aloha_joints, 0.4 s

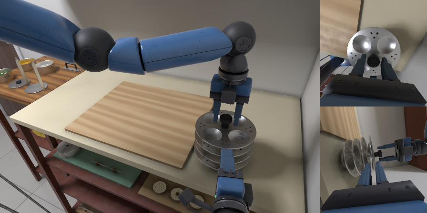R joints 12 9 73 94 -67 -9, 604 -119 130, 58 81 1, 0 0 100, 17. L joints -22 56 41 0 -97 -113, 671 -26 164, 0 1 -100, 70 -71 -1, 44. Torso joints 777. Base. Camera 330 -400 550, 30 76 -57, 91 -41 -7
[-0.388, 0.971, 0.719, -0.003, -1.696, -1.977, 0.47, 0.213, 0.157, 1.277, 1.636, -1.168, -0.153, 0.18, 0.777, 0.000, 0.000, 0.000]

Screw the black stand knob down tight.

[-0.385, 0.971, 0.716, 0.002, -1.693, -1.089, 0.47, 0.213, 0.157, 1.277, 1.636, -1.168, -0.153, 0.18, 0.777, 0.000, 0.000, 0.000]
